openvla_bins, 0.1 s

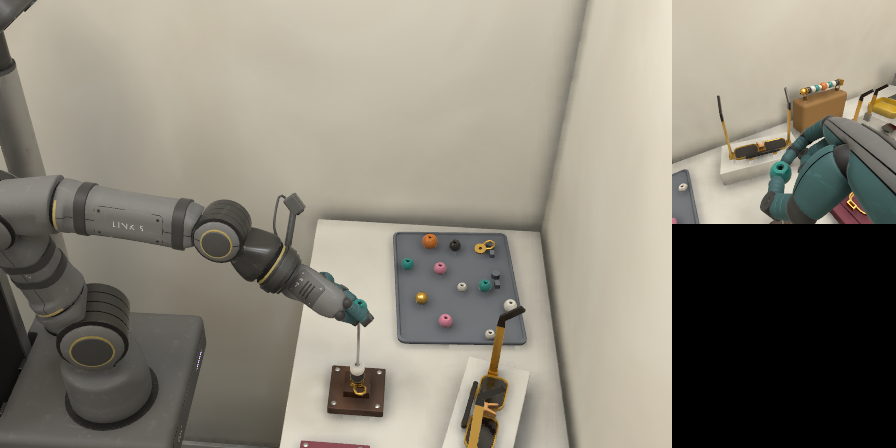R 34 113 1149, 60 30 74, 53 54 -65, 8, tips 14 24 90, 15 53 92, 5 38 53. Base. Camera 1824, 0 -76 -65

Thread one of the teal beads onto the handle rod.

128 140 138 128 128 128 0 128 128 128 128 128 128 128 128 128 128 128 128
